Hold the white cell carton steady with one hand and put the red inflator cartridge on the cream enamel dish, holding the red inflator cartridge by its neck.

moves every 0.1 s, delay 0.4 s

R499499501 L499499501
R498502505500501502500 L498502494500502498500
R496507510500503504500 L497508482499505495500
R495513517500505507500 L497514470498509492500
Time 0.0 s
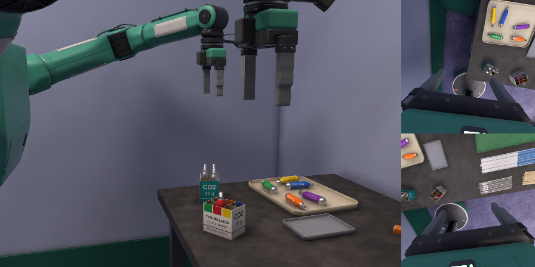C510 R521513396499600500527501404110e456473331 L505519531500600500528500404110e428477581

R495518522500506510500 L496517461498512490500
R496520525499507512500 L496519456497513488500e506508497
R495520525499507512500 L495519454497513488500
R495520525500507511500 L494520455497514488500
R495521524500507511500e518504523 L494520454497514488500
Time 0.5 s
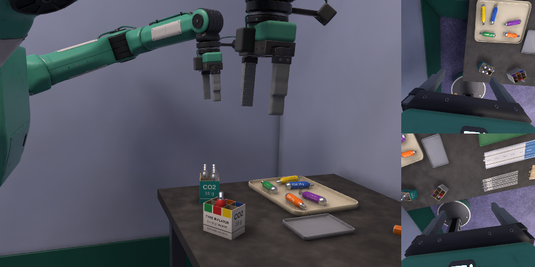C510 R520517401491600501522503403110e459473334 L505523522508600499519497402110e429479581

R496521524500508511500e518504524 L494520454497514488500
R496520525500508511460 L494521454497514488480
R495521524500507511500 L494521456497513488500e513512487
R495521523500507511500 L494521456497513488500e513512486
R495522523500507512500 L494522455497514488500
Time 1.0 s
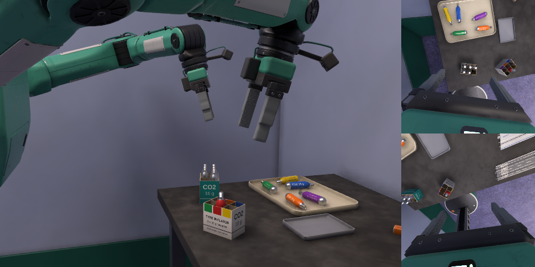C510 R518529414469595502508505400110e469474345 L503534497528595489492491401110e433484579

R495522523500507512500 L495523456497514488500
R494522523500507511500 L496524458497513488500
R493522521500508511500 L497526459497513488500
R492522519500508511500e512517518 L499528461497513488500e513525482
R492523518500507510500 L501529464497513489500
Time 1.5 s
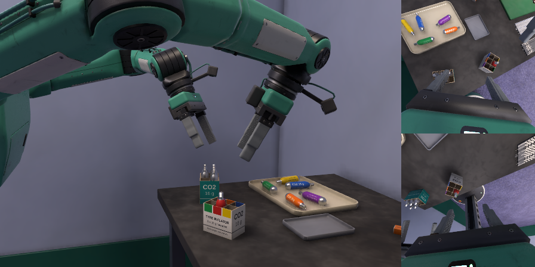C510 R516541427450586507493504400070e478479356 L500546472544586476465492407090e440491572

R492520513500506509500 L503527473498511490500
R492516508500504507500 L505523483498508492500
R494509504500503504500 L504514492499505495500
L501505497
L499500500
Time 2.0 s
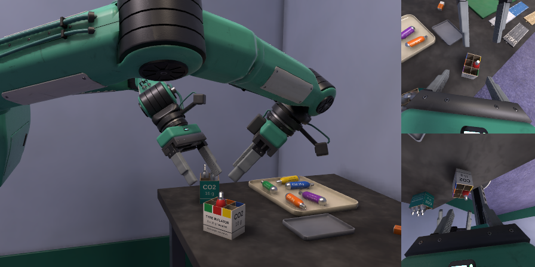C510 R513554437435575514479501402070e484488365 L500561451553574460442497418090e447503562

hold
hold
R499499501
hold
R498499501
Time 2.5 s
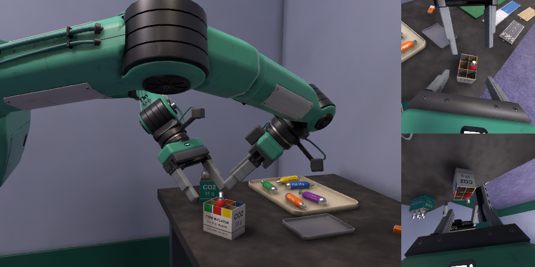C510 R512557438432571517476500403070e485492366 L502567447555571456437500422090e449510559

R497498501 L498498502
hold
R498498501
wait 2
R497504500 L503509497
R494509500501500500500 L508519494e504513490
